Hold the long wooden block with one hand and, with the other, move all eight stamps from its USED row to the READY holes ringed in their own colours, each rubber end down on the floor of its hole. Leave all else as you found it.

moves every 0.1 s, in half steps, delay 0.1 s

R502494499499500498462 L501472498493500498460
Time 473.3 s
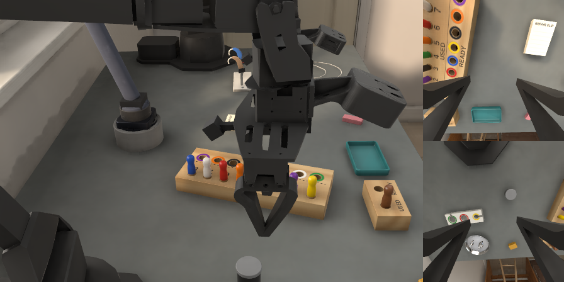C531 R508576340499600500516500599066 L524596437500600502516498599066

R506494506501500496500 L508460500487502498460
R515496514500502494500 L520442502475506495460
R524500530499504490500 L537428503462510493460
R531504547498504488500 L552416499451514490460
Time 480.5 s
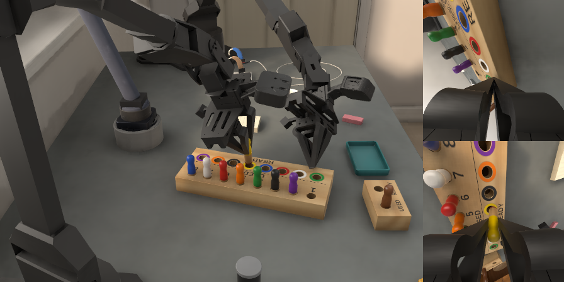C531 R510607411532594514538474589012 L537613410489557418556571542000

R506504500
R506502498498498499500
R502502499498500501500
R501504502499502502500
R501506502
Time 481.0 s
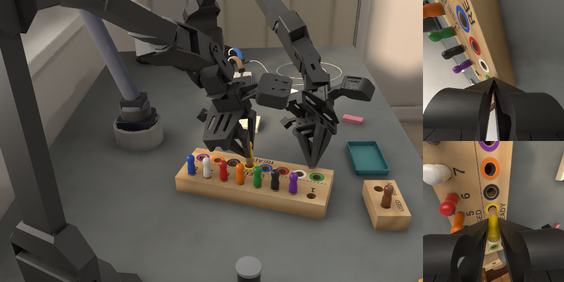C531 R510608411533594512537476590012 L537613410489557418556571542000

R503506503500500500500
R503508503
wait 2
R505474503503500497500
R506448505508500493500
R499448511512502490500
R493456517514502485500
R492480515509502487500
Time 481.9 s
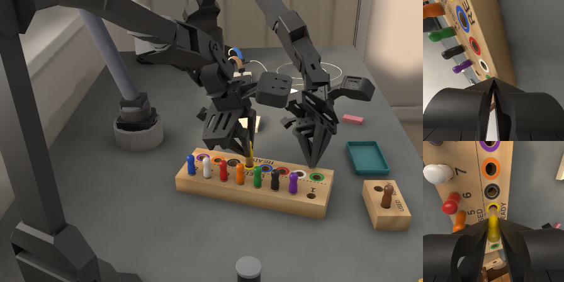C531 R510606411533594512537476590012 L537613410489557418556571542000

R493504504500498492500
R499506498496498495500
hold
hold
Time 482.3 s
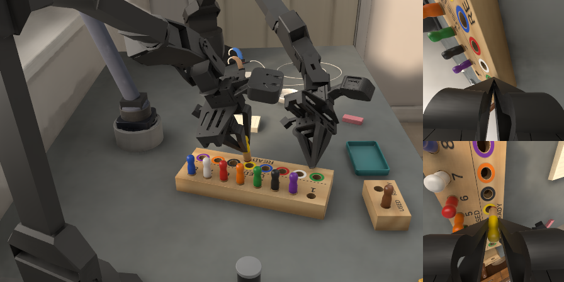C531 R509606412537592513537473589012 L537613410489557418556571542000

R500502500
hold
R504504499498498499500
R508506498495498497500
R510508497494498495500
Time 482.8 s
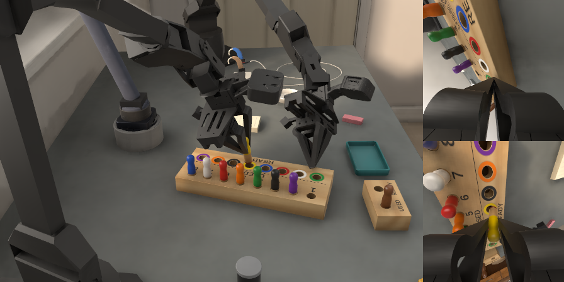C531 R509606412538592512537473589012 L537613410489557418556571542000

R508506498495498497500
R506504498495498497500
R504502499
R502502499498500501500
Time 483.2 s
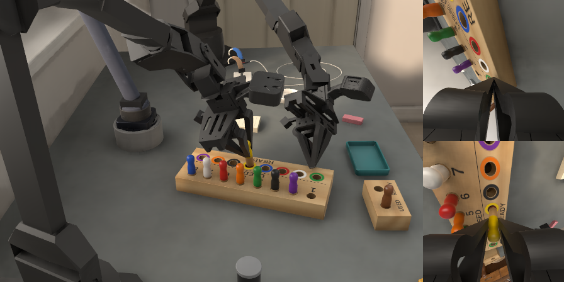C531 R510608411539592510536475590012 L537613410489557418556571542000

R499504502501502502500
R501506502
R503508503498500501500
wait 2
R506474505503500497500
R504450505509500495500
R501448510514500498500
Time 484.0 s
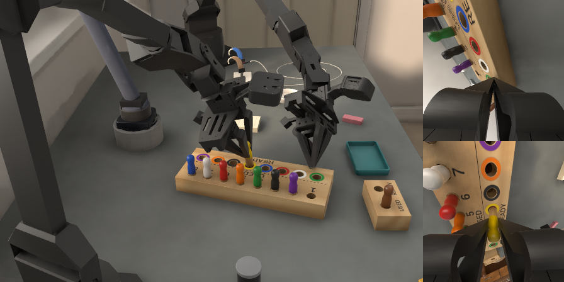C531 R510608411538592509535476590012 L537613410489557418556571542000

R498454515518502499500
R500480513513500500500
R502500506504500499500
R504504499499498498500
